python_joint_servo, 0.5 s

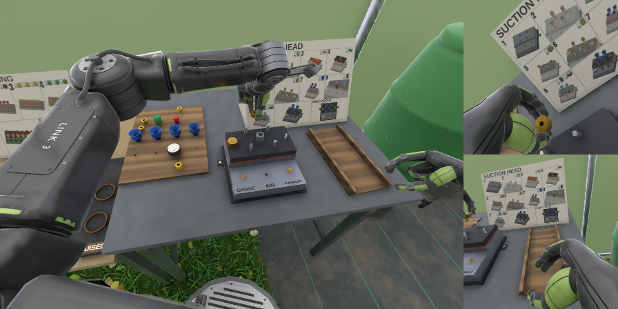R joints 2 62 12 99 -76 66 -170, 445 -351 104, -4 72 -70, 100 8 2, 37, tips 15 21 124, 23 73 125, 7 73 125, -10 40 66, -21 39 59. L joints 97 12 -93 79 61 -88 87, 593 26 145, 0 1 -100, -94 -34 0, 21, tips 15 -29 124, 24 -64 125, 6 -65 126, -10 -43 56, -22 -42 50. Torso joints 361. Base. Head 10 49. Camera 99 12 507, 65 12 -75, 18 -98 0
right.servo_j([0.038, 1.077, 0.209, 1.723, -1.329, 1.152, -2.964])
right.gripper.move(0.037)
right.move_thumb(0.015, 0.021, 0.124)
right.move_index(0.023, 0.073, 0.125)
right.move_middle(0.007, 0.073, 0.125)
right.move_ring(-0.010, 0.040, 0.066)
right.move_little(-0.021, 0.039, 0.059)
left.servo_j([1.702, 0.211, -1.625, 1.371, 1.056, -1.531, 1.511])
left.gripper.move(0.021)
left.move_thumb(0.015, -0.029, 0.124)
left.move_index(0.024, -0.064, 0.125)
left.move_middle(0.006, -0.065, 0.126)
left.move_ring(-0.010, -0.043, 0.056)
left.move_little(-0.022, -0.042, 0.050)
torso.move(0.361)
base.move(0.000, 0.000, 0.000)
head.move(0.180, 0.853)

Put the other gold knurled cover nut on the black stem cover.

right.servo_j([0.037, 1.075, 0.206, 1.724, -1.332, 1.149, -2.964])
right.move_little(-0.022, 0.039, 0.059)
left.servo_j([1.686, -0.039, -1.615, 1.238, 1.052, -1.595, 1.610])
left.gripper.move(0.006)
left.move_thumb(0.016, -0.045, 0.119)
left.move_index(0.023, -0.056, 0.123)
left.move_middle(0.005, -0.056, 0.122)
left.move_little(-0.021, -0.041, 0.051)
torso.move(0.363)
